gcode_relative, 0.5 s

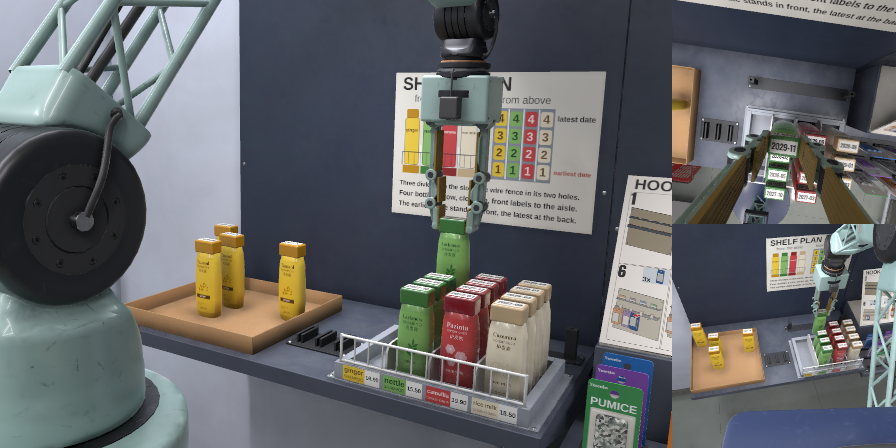R 784 -89 260, 0 0 -100, 0 -100 0, 48. Base. Camera -309 -500 453, 84 51 -18, 52 -86 2

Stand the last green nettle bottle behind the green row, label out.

G91 G1 X-4.5 Y1.2 Z-29.6 A-0.1 B0.1 C-0.1 S42.4
